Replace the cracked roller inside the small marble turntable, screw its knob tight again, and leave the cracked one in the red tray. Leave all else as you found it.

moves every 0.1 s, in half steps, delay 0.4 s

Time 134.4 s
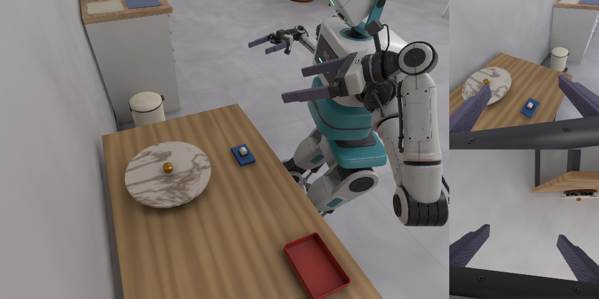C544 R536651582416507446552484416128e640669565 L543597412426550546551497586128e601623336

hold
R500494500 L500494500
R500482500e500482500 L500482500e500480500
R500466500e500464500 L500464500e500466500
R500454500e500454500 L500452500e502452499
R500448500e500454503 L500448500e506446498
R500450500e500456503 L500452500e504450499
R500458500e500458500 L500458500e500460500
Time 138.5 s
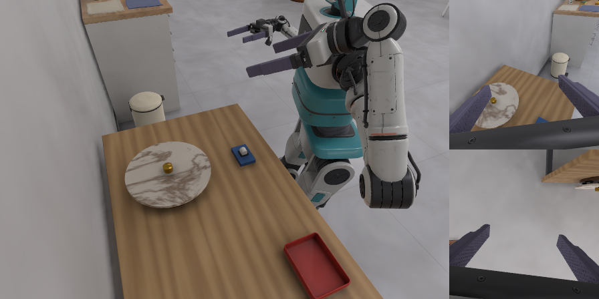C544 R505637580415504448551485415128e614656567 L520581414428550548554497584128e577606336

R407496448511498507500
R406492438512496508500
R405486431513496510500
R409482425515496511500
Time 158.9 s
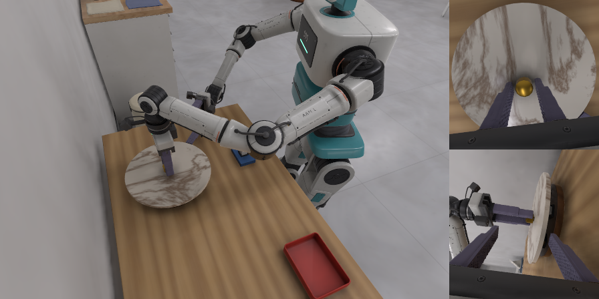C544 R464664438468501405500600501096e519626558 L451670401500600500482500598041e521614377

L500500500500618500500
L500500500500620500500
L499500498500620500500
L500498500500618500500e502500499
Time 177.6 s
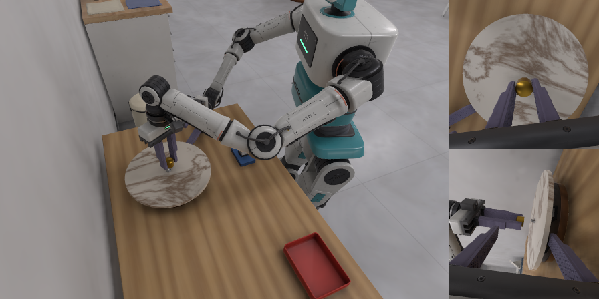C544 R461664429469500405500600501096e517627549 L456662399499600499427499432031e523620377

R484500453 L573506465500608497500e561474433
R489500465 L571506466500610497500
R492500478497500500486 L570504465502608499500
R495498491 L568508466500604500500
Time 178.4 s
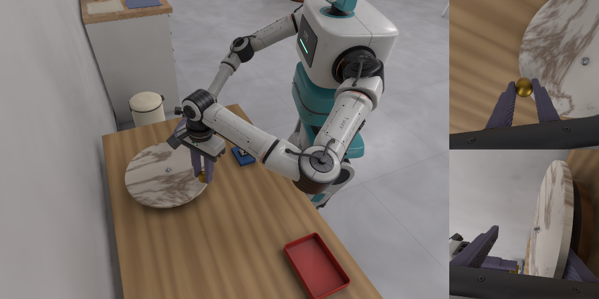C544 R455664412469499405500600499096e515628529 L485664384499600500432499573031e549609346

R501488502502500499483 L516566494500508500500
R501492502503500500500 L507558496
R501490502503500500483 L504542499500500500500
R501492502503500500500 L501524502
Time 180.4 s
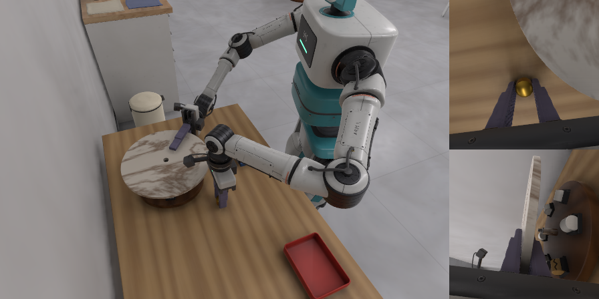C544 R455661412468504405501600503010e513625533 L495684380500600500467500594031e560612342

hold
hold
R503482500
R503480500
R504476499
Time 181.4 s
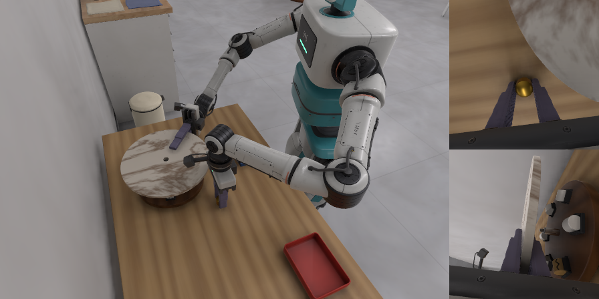C544 R455660412468503405501600503010e514625533 L495684380500600500467500594031e560612342

R490476529488500505500
R486474543
R481468561
R476466575
R471466584488500505500
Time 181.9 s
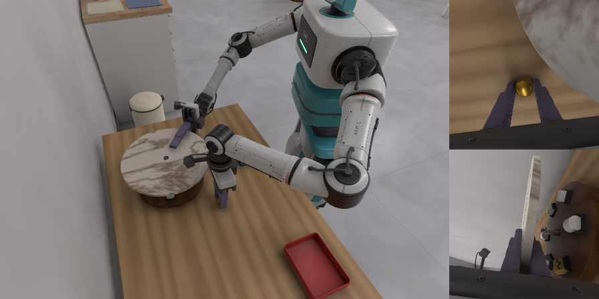C544 R454659414468503405501600502010e513624536 L495685379501600500467500594044e560612342

R468470590
R465474595 L500492500
R463478599490502506500 L501482502
R463480602 L498468504503504503500
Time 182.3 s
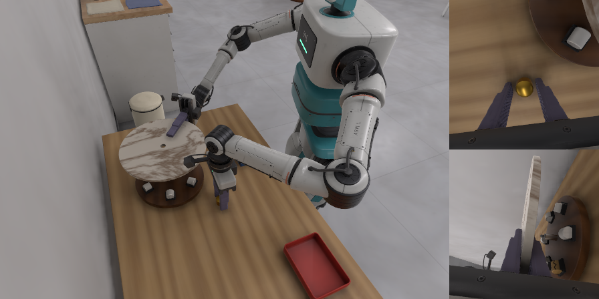C544 R450656426468502405501600502010e512620543 L495685379501600500467500594044e560612342

R464480603488502505500 L493456511505510506500
R464480601 L481452524512522514500
R466482594 L470452539518536524500
R470484580 L457456554524550535500
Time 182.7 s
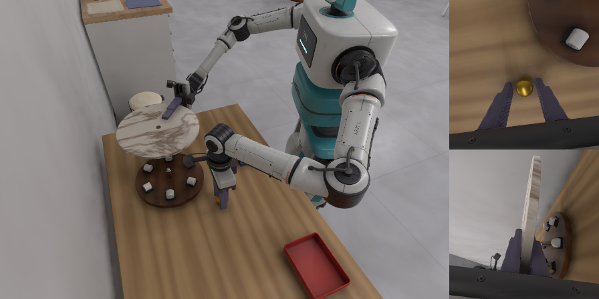C544 R442653449469500405500600500010e513614555 L495682380500600500467500594044e560611341

R476482562490502503500 L449462567527560545500
R485482541 L446470569525562552500
R491484526 L446476569521560556500
L447486571518556558500
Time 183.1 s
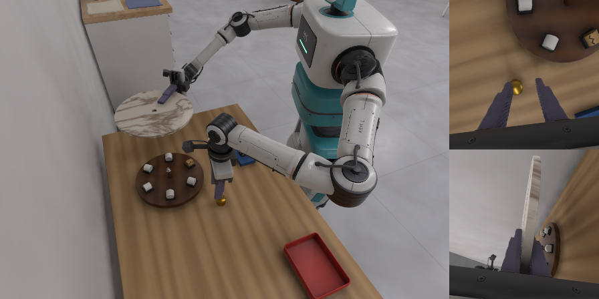C544 R435653470469499405500600499010e514612560 L489672386488599512488487598044e563608339

R498484504 L447492568515550561500
L451498562510542559500
L457500554508536556500
L471502540505526543500e495520507
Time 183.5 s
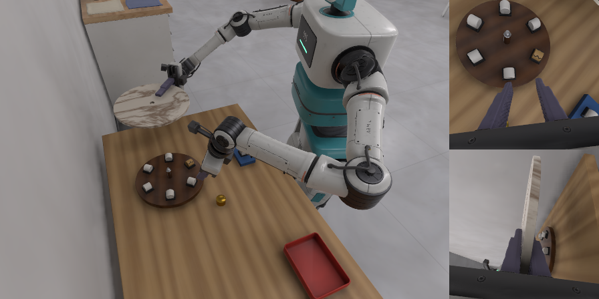C544 R432652478468499405500600499010e515613560 L477667401464585539540476588044e568608338

L484502524502516527500e498514504
L493500511502506514500
L501500504
hold
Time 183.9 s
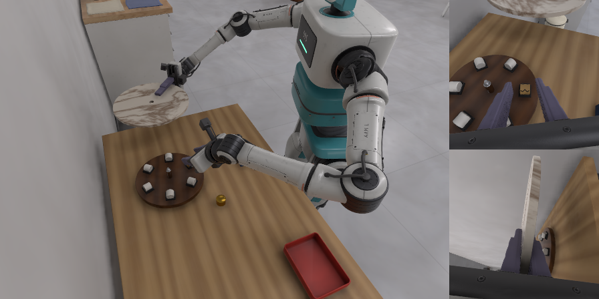C544 R432652478468499405500600499010e515613560 L467667414448563558571494570044e568614340

hold
hold
hold
hold
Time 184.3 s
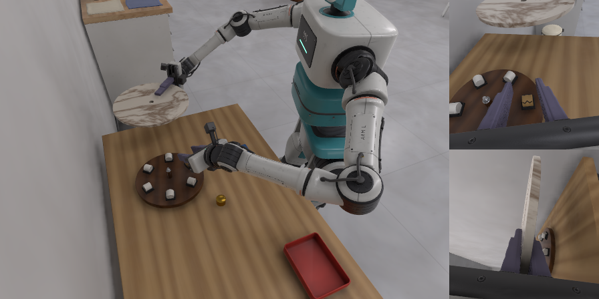C544 R432652478468499405500600499010e515613560 L465667416445557561575500567044e568615340

L506498500
hold
L503498500500502500500
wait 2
L503504500
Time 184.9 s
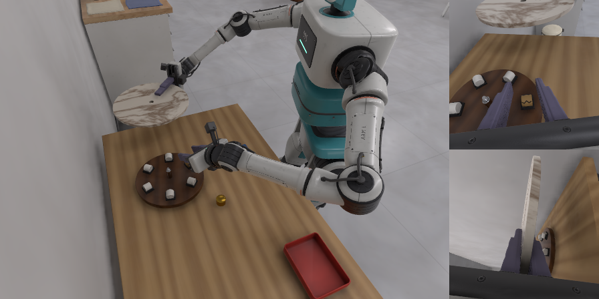C544 R432652478468499405500600499010e515613560 L466667416445557561574500567044e568615340

L503512500498502501500
L504522499
L503530497500504500500
L502530499
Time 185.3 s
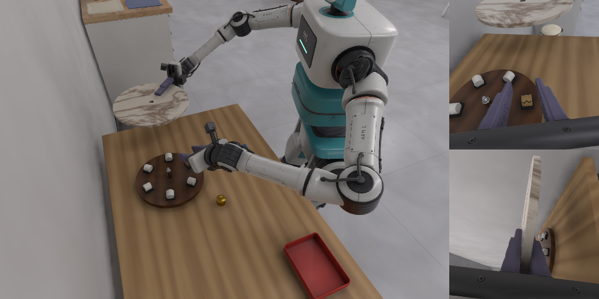C544 R432652478468499405500600499010e515613560 L466667416446557562575500566044e568615340

L500524500
L503516500
L503508500
hold
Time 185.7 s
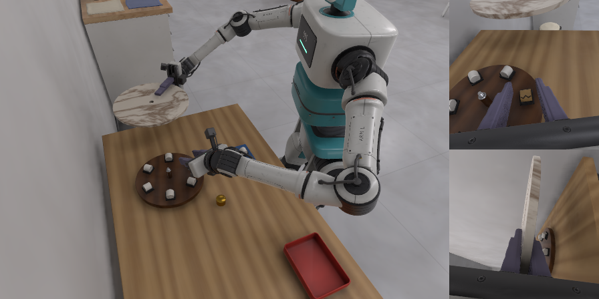C544 R432652478468499405500600499010e515613560 L466673416447557563577500564044e567617341

hold
L503498500500500500460
L503498500500500500460
L502498499500500500460
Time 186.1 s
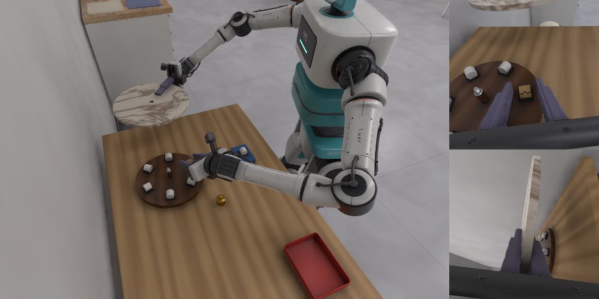C544 R432652478468499405500600499010e515613560 L466676416447558563577500564044e567619342

L502498499500500500462
hold
hold
hold
hold
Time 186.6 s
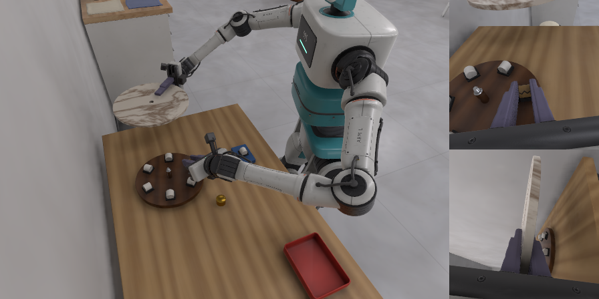C544 R432652478468499405500600499010e515613560 L466676416448558563577500564021e567619342

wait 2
L503490500
L502482499
L507470489499494496500
L512460474497486487500
L526462450495472473500
L535470426493458464500
L545482405491448458500
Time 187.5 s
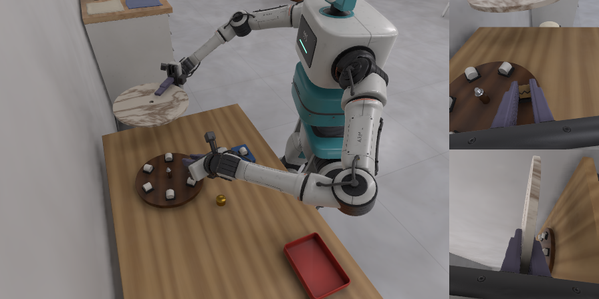C544 R432652478468499405500600499010e515613560 L466675416448558563577500564021e567619341

L555492394491440455500
L560498392491432458500
L566500392488430463500
L570500397487430469500
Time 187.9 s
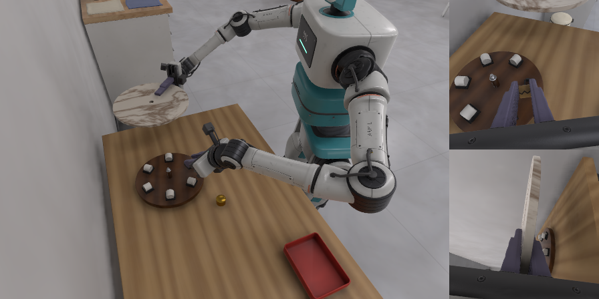C544 R432652478468499405500600499010e515613560 L471667403448572546557488582021e574605336

L575498403485430473500
L580500409484430477500
L584502414481428484500
L591506418480428488500
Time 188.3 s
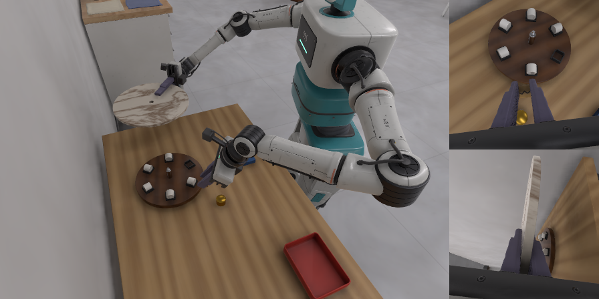C544 R432652478468499405500600499010e515613560 L484666379456588515507486599021e582596334

L599508422478428492500
L603508427475428498500
L605508432470428502500
L606508437468432506500
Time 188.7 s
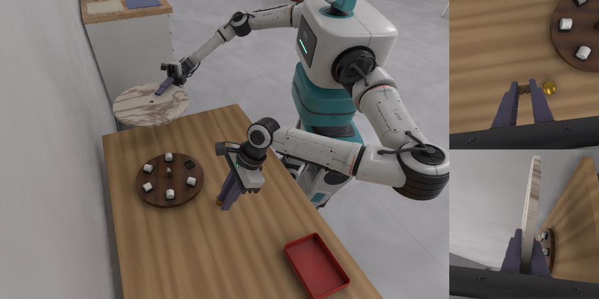C544 R432652478468499405500600499010e515613560 L501666360469594483454501589021e588591334

L607506441466434510500
L610506444463436515500
L611506449461438519500
L603508455461444519500
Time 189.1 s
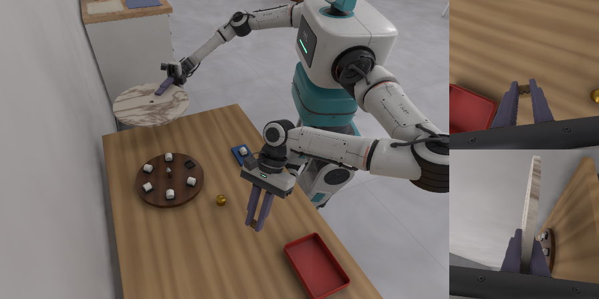C544 R432652478468499405500600499010e515613560 L523668344486587453416515552021e591586334

L590508461466452518500
L566508473475466513500
L544506484484478509500
L522504492491490505500
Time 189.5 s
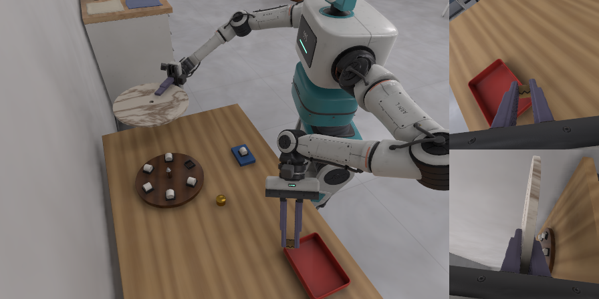C544 R432652478468499405500600499010e515613560 L546669332504570429401511504021e591587334

hold
hold
hold
hold
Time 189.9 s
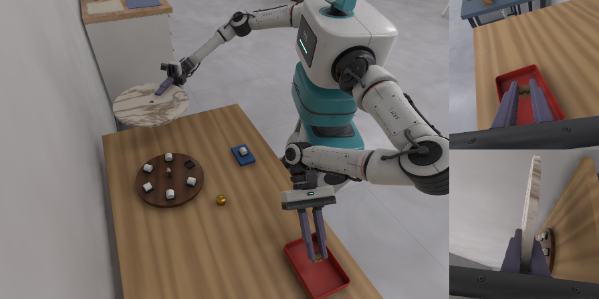C544 R432652478468499405500600499010e515613560 L559671327516557420402500481021e589590334

hold
L501500502
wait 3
L503506500
L503514500
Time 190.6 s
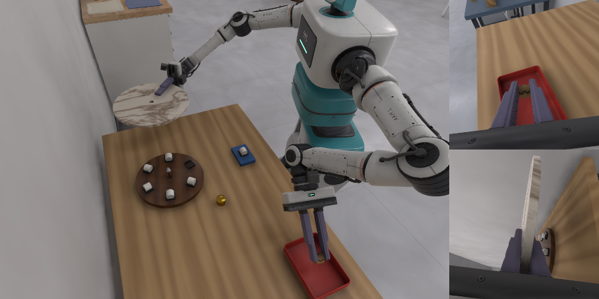C544 R432652478468499405500600499010e515613560 L559671327516557419402500481021e589590334

L502524499
L502530499
L503530500
L503526500
L501518502
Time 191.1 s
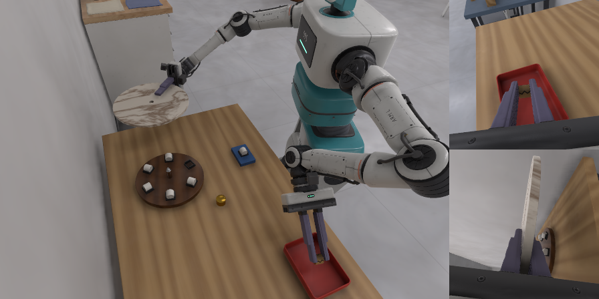C544 R432652478468499405500600499010e515613560 L559673327516557419402500481021e589591334

L502510499501498502523
hold
L503502500500500500500
hold
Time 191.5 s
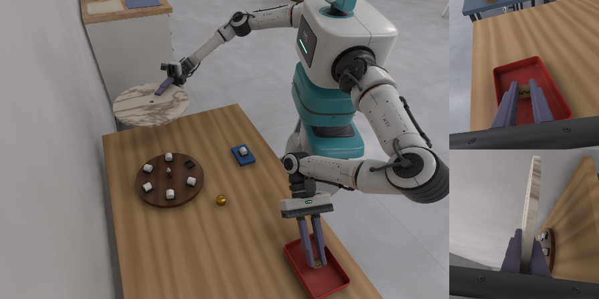C544 R432652478468499405500600499010e515613560 L559680327516557419402500481021e586596334

hold
hold
hold
hold
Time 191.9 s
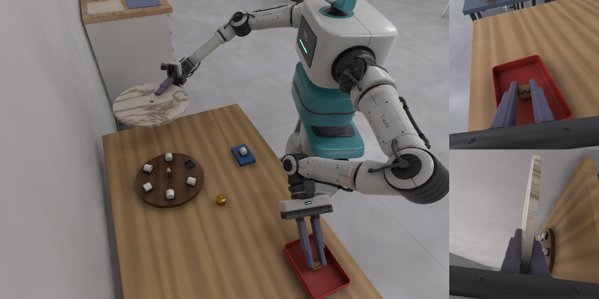C544 R432652478468499405500600499010e515613560 L559680327516557419402500481033e586597334

L501492502
L500484503
L492472509504504499500
L481462518507508496500
L463460537512516493500
L443464553518522490500
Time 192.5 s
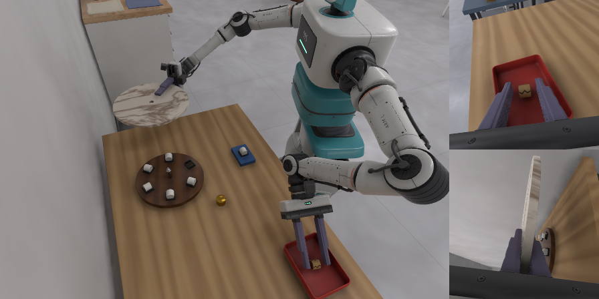C544 R432652478468499405500600499010e515613560 L559680327516557419402500481044e586596334

L430472569522528489500
L427480577522532489500
L436486572518530490500
L446490563515526493500e453524506
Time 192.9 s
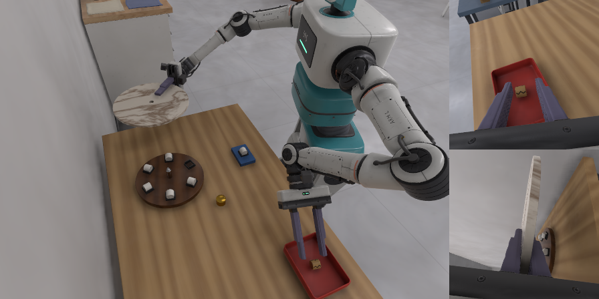C544 R432652478468499405500600499010e515613560 L554673331513561422401504487044e587593334

L452490561515524493500e450506506
L445486578518530493500e438504510
L442486593519534492500e426508518
L447492602519536495500e424510522
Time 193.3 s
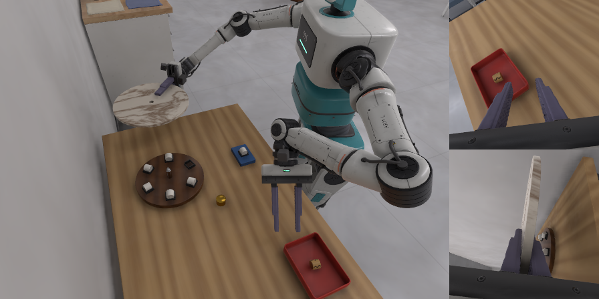C544 R432652478468499405500600499010e515613560 L537668349501573432402513513044e578602335

L451498606519538495500
L459502613519540495500e422508534
L466506618519542497500e420486538
L474508621517542499500e415464545
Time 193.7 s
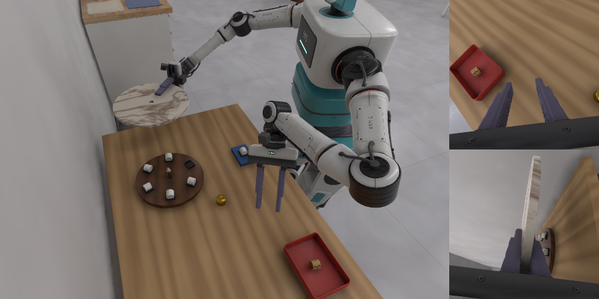C544 R432652478468499405500600499010e515613560 L525665366492581443408516536044e563604339

L481508620516542500500e420474551
L487508618514542501500e430496554
L491508617514540501500
L493506610513538503500
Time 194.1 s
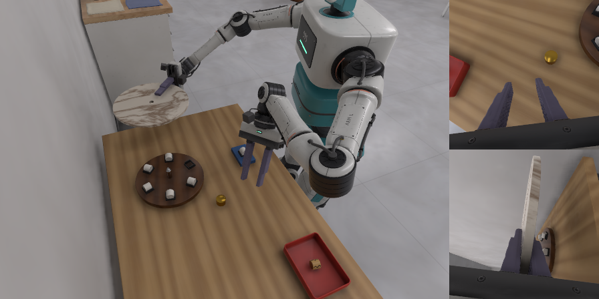C544 R432652478468499405500600499010e515613560 L517666391479588458424513564044e545601347

L496506598511534504500
L499506574508526504500
L500504547507516502500
L501500523503508500500
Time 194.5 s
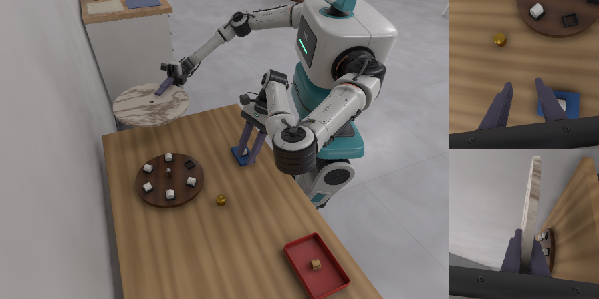C544 R432652478468499405500600499010e515613560 L514668413470591473445506583044e533602357

hold
hold
hold
hold
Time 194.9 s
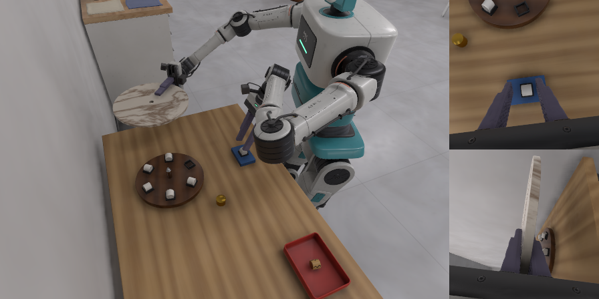C544 R432652478468499405500600499010e515613560 L513670430464592485463500593044e525605367

hold
hold
L503498497
hold
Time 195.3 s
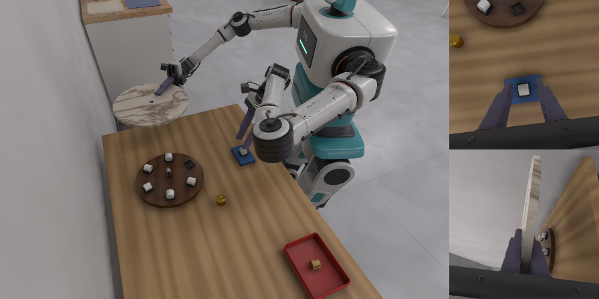C544 R432652478468499405500600499010e515613560 L513669431464592485463500593044e525605367

L503498500
hold
L503500500
L502504499
L502510499501498502500
